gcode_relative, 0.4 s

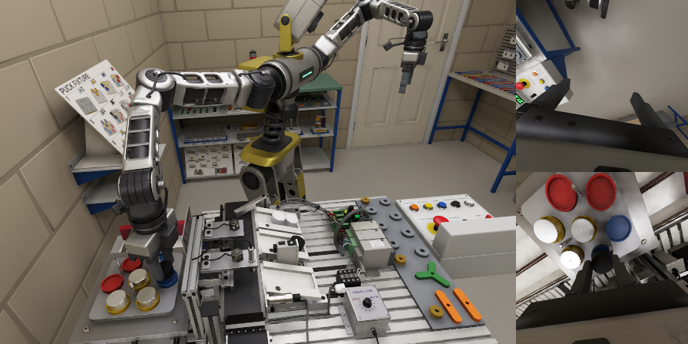R 99 -703 982, 0 0 -100, -32 95 0, 36. L 396 244 1162, 0 0 -100, 0 100 0, 110. Base. Camera 520 -954 1485, -47 71 -53, 85 53 -4

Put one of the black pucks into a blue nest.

T1 G91 G1 X0.5 Y0.8 Z-4.2 A0.0 B0.0 C0.0 S27.7
